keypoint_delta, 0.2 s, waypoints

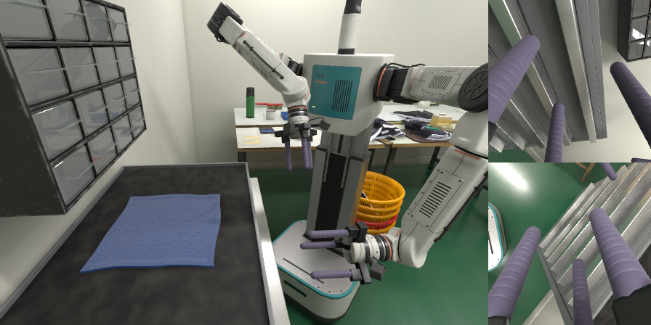R 182 351 707, 6 86 -51, 10 -51 -85, 65. L 162 461 455, -100 0 -6, 0 -100 0, 91. Camera 1370, 0 43 90, 100 0 0

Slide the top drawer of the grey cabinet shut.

done
